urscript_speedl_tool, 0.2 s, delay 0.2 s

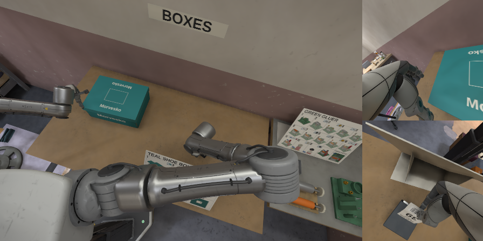R 183 865 285, 34 81 47, -48 58 -66, 0, tips 17 42 132, 18 55 134, 7 49 68, -11 47 60. L -518 856 549, 0 100 6, 55 5 -83, 92, tips 10 3 134, 25 -105 136, 7 -104 136, -11 -105 132. Base. Camera 1062, 8 89 45, 100 -9 0

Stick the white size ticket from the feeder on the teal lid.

speedl(in_tool([0.002, -0.109, -0.048, 0.00, 0.00, 0.00]), a=5) # right
rq_move(255) # right
set_thumb([0.000, 0.000, 0.000]) # right
set_index([0.000, 0.000, 0.000]) # right
set_middle([0.000, 0.000, 0.000]) # right
set_ring([0.000, 0.000, 0.000]) # right
speedl(in_tool([0.000, 0.000, 0.000, 0.00, 0.00, 0.00]), a=5) # left
rq_move(30) # left
set_thumb([0.000, 0.000, 0.000]) # left
set_index([0.000, 0.000, 0.000]) # left
set_middle([0.000, 0.000, 0.000]) # left
set_ring([0.000, 0.000, 0.000]) # left
set_base([0.000, 0.000, 0.00])
